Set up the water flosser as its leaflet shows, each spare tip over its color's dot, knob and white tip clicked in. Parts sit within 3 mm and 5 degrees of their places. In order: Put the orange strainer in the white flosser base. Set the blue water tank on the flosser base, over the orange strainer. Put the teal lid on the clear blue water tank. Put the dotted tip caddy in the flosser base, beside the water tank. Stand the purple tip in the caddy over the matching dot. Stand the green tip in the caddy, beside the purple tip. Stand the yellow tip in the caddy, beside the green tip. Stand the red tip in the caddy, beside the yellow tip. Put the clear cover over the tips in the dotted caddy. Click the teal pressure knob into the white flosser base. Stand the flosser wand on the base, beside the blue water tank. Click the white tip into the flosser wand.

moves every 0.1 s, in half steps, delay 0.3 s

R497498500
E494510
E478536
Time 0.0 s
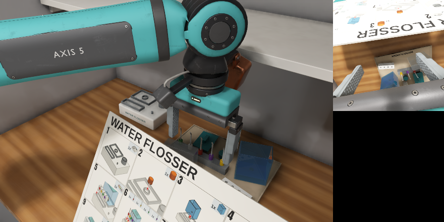C534 R517588350500600500422500562110

E459567
E444592
E442596
E453577
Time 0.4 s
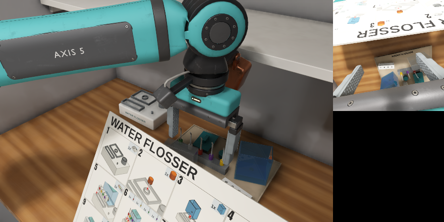C534 R517588350500600500422500562110

hold
hold
hold
hold
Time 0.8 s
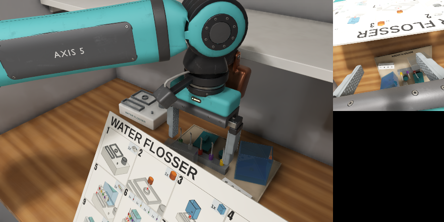C534 R517588350500600500422500562110

hold
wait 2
R505512503503512498500
R516530508505524493460
R535556515511542488460
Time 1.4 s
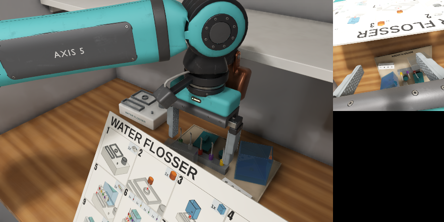C534 R517588350500600500422500562110

R552576526514554483460
R572590542517564478460
R589594559518568470468
R599590575518566466500
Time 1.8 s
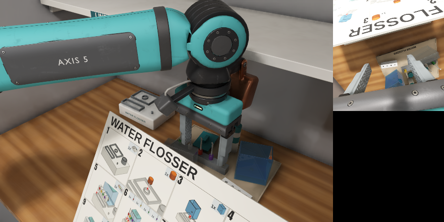C534 R520594352503600503431500572070

R604584587517564459500
R604572598515558454500
R603556607512552449500
R601538615510546449500
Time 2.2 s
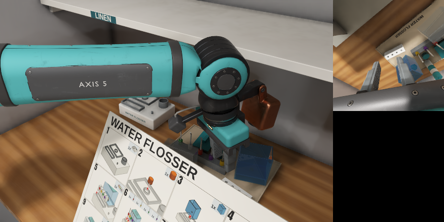C534 R534609361520598508461501592034

R596522621506542448500
R589506621504538452500
R578498616501536458500
R568496605501536468500
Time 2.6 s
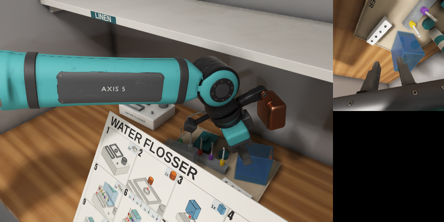C534 R551618377546589504490501599034

R559502592499538478500
R550518576499544490500
R543536563502550502500
R530558541505554515500
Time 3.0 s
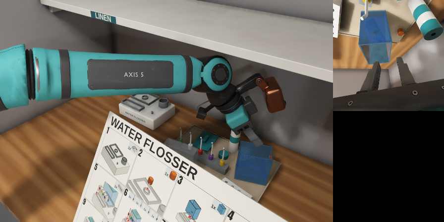C534 R564619395563577493511501599034

R518572520511556526500
R509574501516552533500
R503568492520548535500
R502554490518536529500
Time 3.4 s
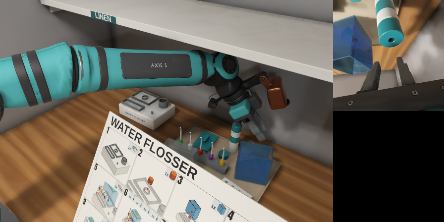C534 R571625404558579477537500593034

R500542493514526522500
R498526497
R498512497
hold
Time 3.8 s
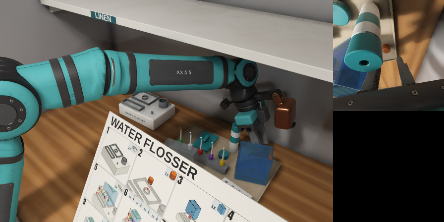C534 R572636403537589474559500581034

hold
hold
hold
R497496500
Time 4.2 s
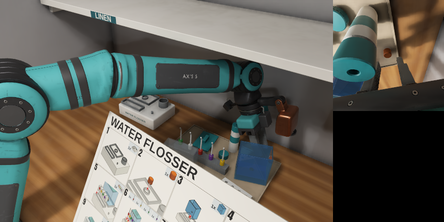C534 R572639403532591474562500578034

R497494500
R494492499
hold
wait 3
R500512500
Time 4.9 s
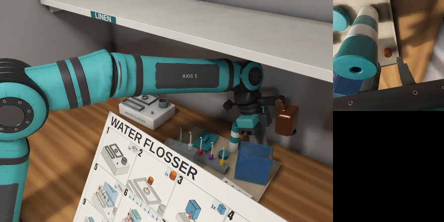C534 R572639403532591474562500578034

R503526500503500500500
R503534500
R501528502
R498516501
R497506500500500500481
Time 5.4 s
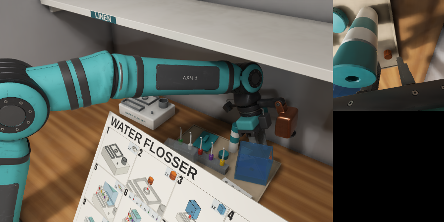C534 R572641403532591475562500578034

hold
hold
hold
R497496500
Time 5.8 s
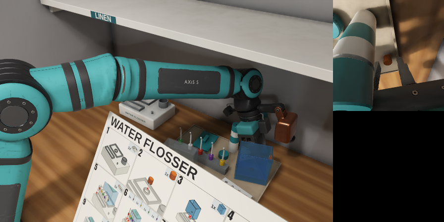C534 R572644403532592475562500578024

R497490500
R496480501
R495460507496492495500
R492440516494480492500
R491428537489460483500
R487426559487444475500
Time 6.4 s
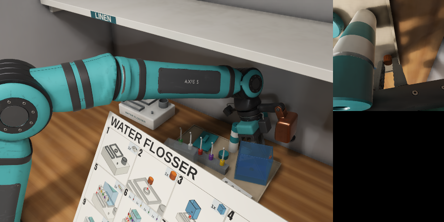C534 R572644403532592475562500578017

R477432585487434470500
R460438602490430469500
R438450603493432473500
R414460597497436478500
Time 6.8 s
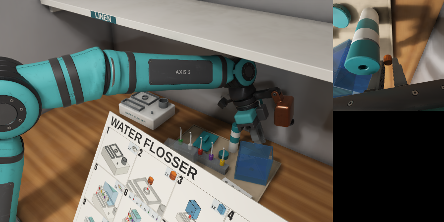C534 R571634407542588477548500588017

R390470586499438486500
R371478576501440492500
R353488569502440498500
R344494567502442502500
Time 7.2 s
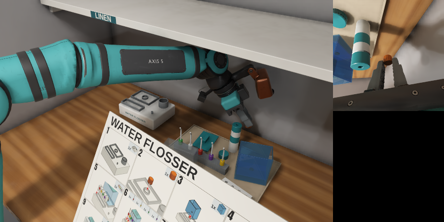C534 R564626423560579492513501599017

R337498566499444508500
R336500568498448512500
R335500571496452514500
R338500574495454513500
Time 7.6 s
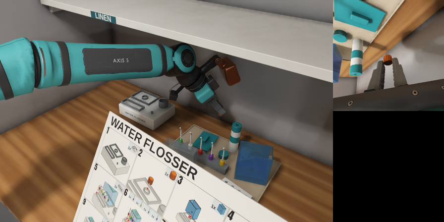C534 R543624435562577512481501598017

R341502582495458513500
R348504589496462513500
R357512600494466515500
R367518607491472518500
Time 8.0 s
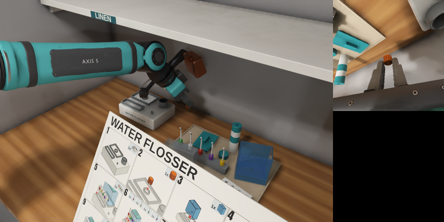C534 R518624446553581525455501589017

R390522606486478520500
R413524597487486520500
R441522575489492517500
R460520553491496513500
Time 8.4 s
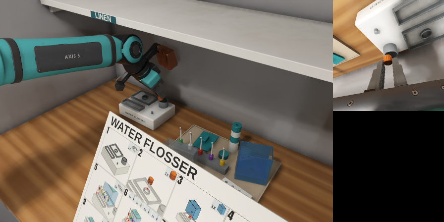C534 R495625461542585531439501579017

R477510530
R488504514
hold
hold
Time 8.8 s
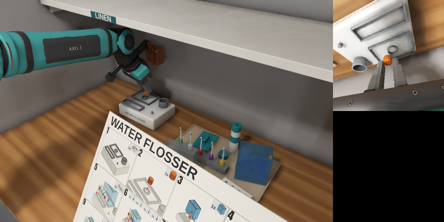C534 R484629474532590528434501575017

hold
hold
R501498499
R501500499
hold
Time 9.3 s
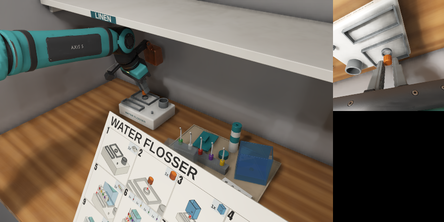C534 R482630476530591527434500575017

hold
R500498497
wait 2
R501504499
R501508499
R500514500
R499514499
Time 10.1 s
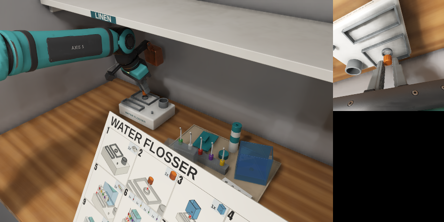C534 R483630476530591527434500575017

R499516499
R500514497
R500510497
hold
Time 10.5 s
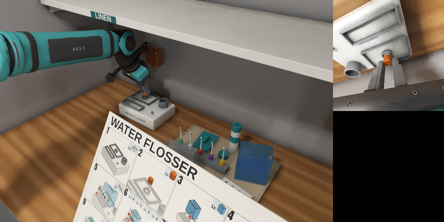C534 R483632476530591527434500575017

R499500499
hold
hold
R499498499500500500508
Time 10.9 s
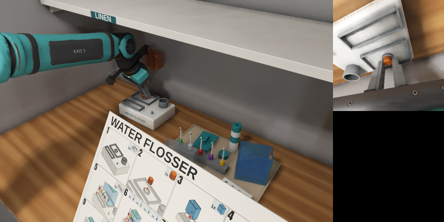C534 R483634476530591527434500575017

hold
hold
hold
R500490497
R500480497
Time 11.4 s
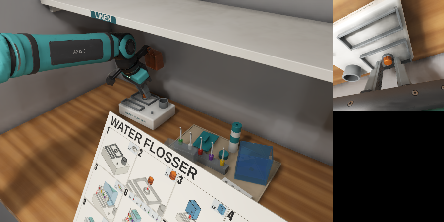C534 R483634476530591527434500575025

R509468487501498499500
R524464467503496497500
R546466439504492496500
R569470411505486494500
R588476393507482493509
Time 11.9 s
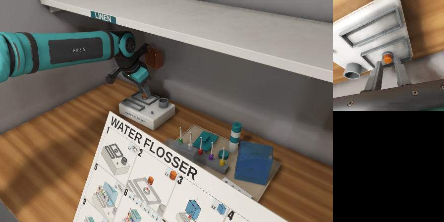C534 R483632476530591527433500575025

R598480383507480493500
R601484380507480493540
R600484379509480492540
R601484379509480492540
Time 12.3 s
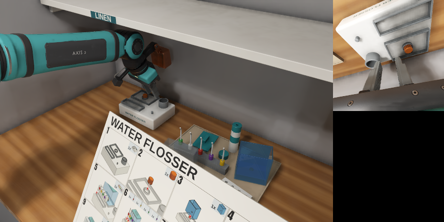C534 R492628465531590531429500570034

R603482380509480492527
R604482380508480494500
R606484382508480494500
R607482384508480494500
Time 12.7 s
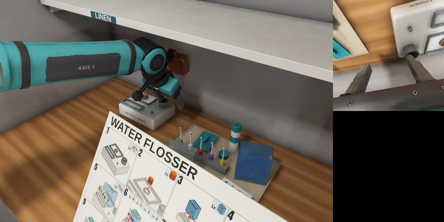C534 R508626446530587539421500562082

R606482385507480493500
R607482385507480493500
R607482385508478493500
R606478386509478495500
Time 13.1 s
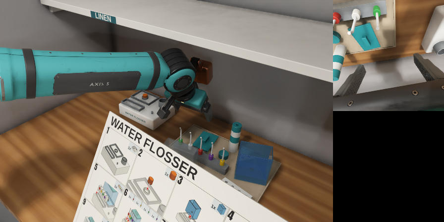C534 R525623427528584546415499552101

R607480388507478496500
R601482394507480497500
R591486407507482497500
R571490425506486498500
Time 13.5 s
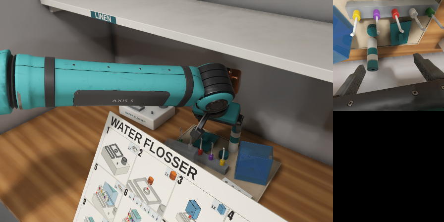C534 R542621409524581553409500542101

R550496446504490499500
R531500466501494497500
R513502483501496497500
R504500492
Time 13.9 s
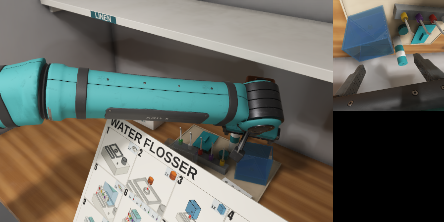C534 R558618394519578559405499532101

hold
hold
hold
hold
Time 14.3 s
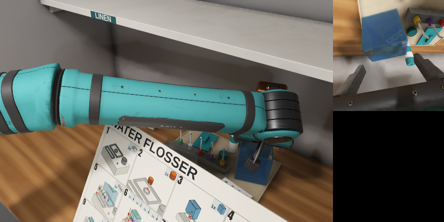C534 R562619390518578560404500529101

hold
R496496501
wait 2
R494510500
R494526500
R494542500
R496546499
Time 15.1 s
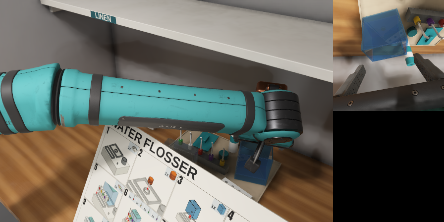C534 R562619390518578560404500529101

R496540501
R496528499
hold
R498504499500500500481
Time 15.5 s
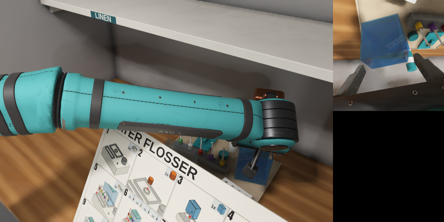C534 R561624390518578560404500529101

hold
hold
R498498501
R498496501
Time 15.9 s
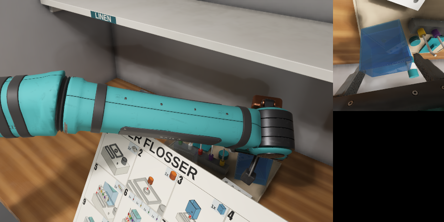C534 R561628390518578560404500529100

R498490501500500500497
R496480501500502500500
R494460508502512499500
R486442517506524498500
R467426536511540494500
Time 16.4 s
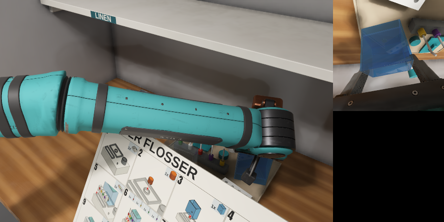C534 R561628390518578560404500529085

R442420551514550491500
R412424565515546489500
R391434573512536492500
R379450582509518495500
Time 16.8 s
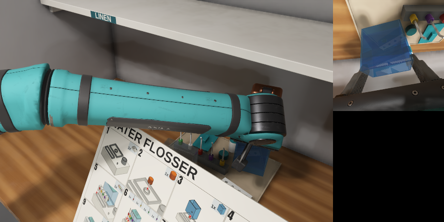C534 R559620393527576560409499542085

R374464589507504496500
R374478599505490497500
R376488606506482498500
R379496614506476498500
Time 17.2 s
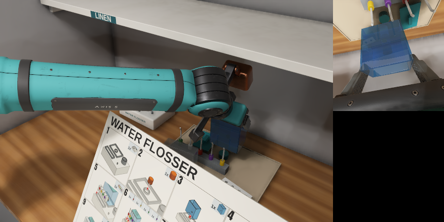C534 R543610405541571557419500558085

R384502618506476498500
R385502618505480497500
R385502617503486498500
R384498613502494499500
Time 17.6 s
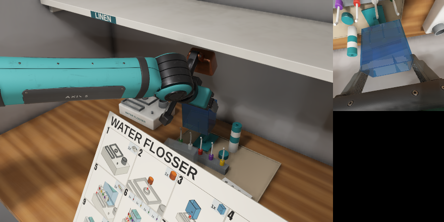C534 R524609422537568563414500551085

R384494610501502502500
R385494610501510502500
R390494613499514503500
R398498618496518502500
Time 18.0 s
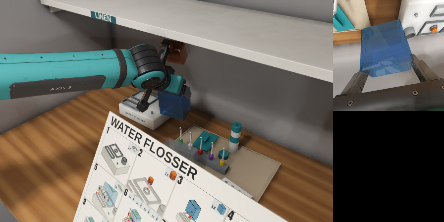C534 R506609440534567566411500546085

R408504621493520504500
R432514616488520507500
R455518605484518512500
R477518581485514513500
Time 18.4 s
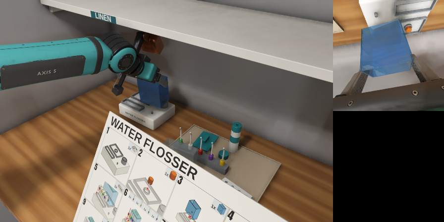C534 R489609458538569562415500553085

R492514557487510512500
R497508530492506506500
R500502513
hold
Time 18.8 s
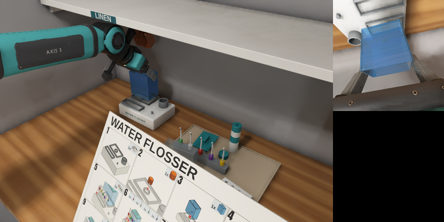C534 R482612474539576552420500560085

hold
hold
R498502501
R498508501502500499500
R498514501
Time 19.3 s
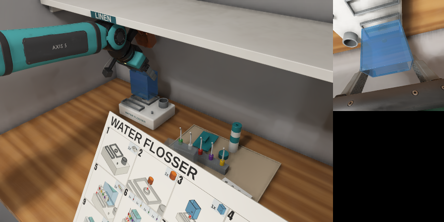C534 R483613477539578549422500562085

R499516498
R500516497
R500516497
R499512498
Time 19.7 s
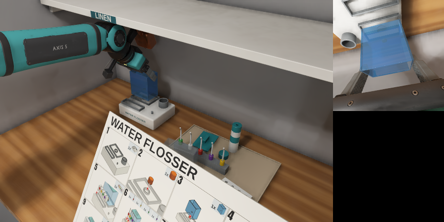C534 R482615478539577550422500562085

R499512498
hold
hold
hold
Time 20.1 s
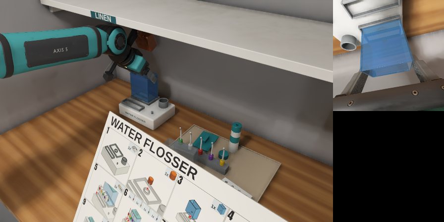C534 R483616477539577550422499562085

R497496500
R497484500
R497472500
R499462498
R499468498
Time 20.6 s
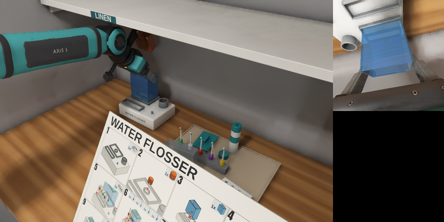C534 R483617477540577550422500562085

hold
R500484500
hold
R499496498500500500500
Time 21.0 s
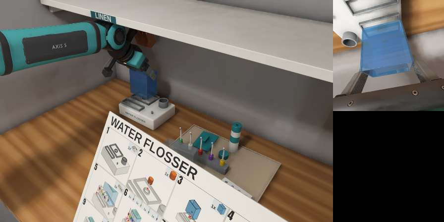C534 R482613477539578549422500562085

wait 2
R500496500
hold
R500496500502500499500
R503498498502498496500
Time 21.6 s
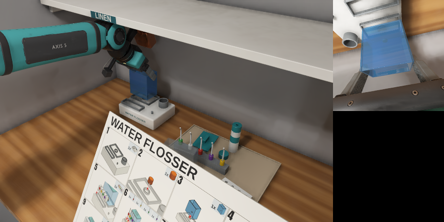C534 R482614477539578549422500562085

R503500498503498495500
R503506498
R500508497
R500508497
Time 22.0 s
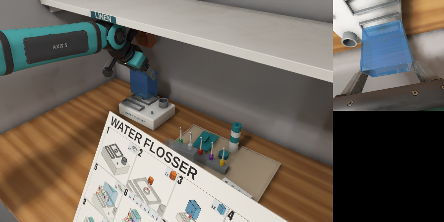C534 R483614477539578549421500562085

hold
hold
hold
R499496498
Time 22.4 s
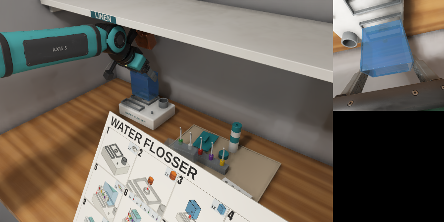C534 R483615477540577550421501561085

hold
hold
R499496496
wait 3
R499498498499500498500
R497500500
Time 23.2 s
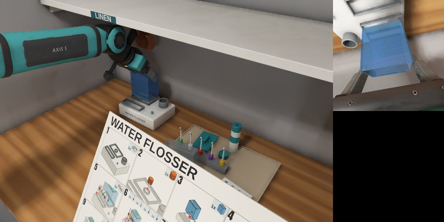C534 R483615477540577550421501561085

R497502500
R497506500499500498500
R499508498
R499512498
